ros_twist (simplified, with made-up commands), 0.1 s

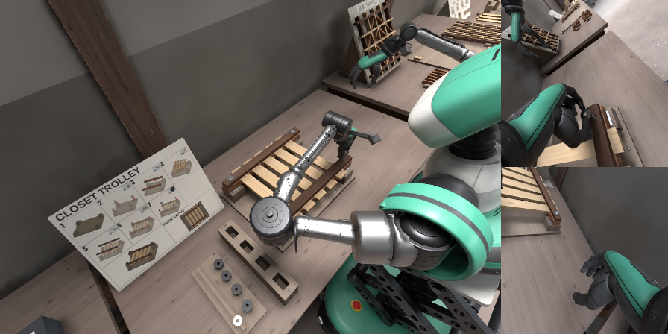R 507 -352 216, 0 0 -100, 82 57 0, 42, tips 15 18 124, 22 76 126, 4 75 125, -13 76 122, -28 78 110. L 381 -39 138, 0 0 -100, -16 99 0, 10, tips 17 -29 106, 18 -63 108, 7 -44 68, -10 -41 60, -21 -41 54. Base. Camera 127 580 758, 54 -41 -73, -69 -72 -10

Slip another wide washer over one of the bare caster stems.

right_twist: {linear: {x: 0.000, y: 0.000, z: 0.000}, angular: {x: 0.00, y: 0.00, z: 0.00}}
right_gripper: {position: 0.043}
right_thumb: {thumb_x: 0.000, thumb_y: 0.000, thumb_z: 0.000}
right_index: {index_x: 0.000, index_y: 0.000, index_z: 0.000}
right_middle: {middle_x: 0.000, middle_y: 0.000, middle_z: 0.000}
right_ring: {ring_x: 0.000, ring_y: 0.000, ring_z: 0.000}
right_little: {little_x: 0.000, little_y: 0.000, little_z: 0.000}
left_twist: {linear: {x: -0.003, y: 0.001, z: -0.022}, angular: {x: 0.08, y: -0.02, z: 0.00}}
left_gripper: {position: 0.007}
left_thumb: {thumb_x: 0.000, thumb_y: 0.000, thumb_z: 0.000}
left_index: {index_x: 0.000, index_y: 0.000, index_z: 0.000}
left_middle: {middle_x: 0.000, middle_y: 0.000, middle_z: 0.000}
left_ring: {ring_x: 0.000, ring_y: 0.000, ring_z: 0.000}
left_little: {little_x: 0.000, little_y: 0.000, little_z: 0.000}
cmd_vel: {linear: {x: 0.000, y: 0.000}, angular: {z: 0.00}}
